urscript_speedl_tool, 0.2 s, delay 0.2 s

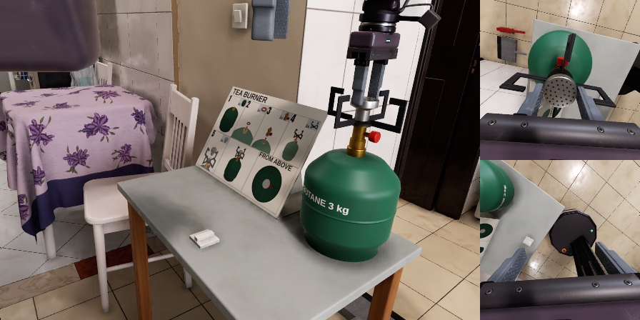R 36 -2 404, 0 100 0, -24 0 -97, 110. L 255 116 669, 0 100 0, -73 0 -68, 52. Camera 450, 1 36 93, 100 -4 0

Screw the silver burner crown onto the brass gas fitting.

speedl(in_tool([0.000, 0.000, 0.000, 0.00, 0.00, 0.00]), a=5) # right
rq_move(0) # right
speedl(in_tool([0.000, 0.000, 0.000, -0.01, 0.00, 2.00]), a=5) # left
rq_move(152) # left
